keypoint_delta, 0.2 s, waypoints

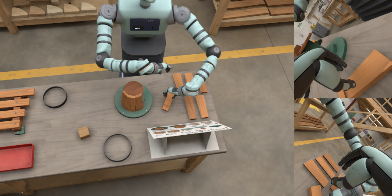R 156 1321 843, 22 97 12, 90 -25 36, 29, tips 13 18 105, 18 60 106, 4 60 105. L 214 1503 772, -13 99 -7, 94 9 -34, 34, tips 13 -16 105, 17 -63 106, 4 -63 106. Base. Camera 2381, 4 89 45, 100 -4 0

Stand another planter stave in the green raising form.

R500500500504499502496501498t500500499i500500500m500499500 L506508494506503507486497516t500506500i500495499m500495500 B500500500
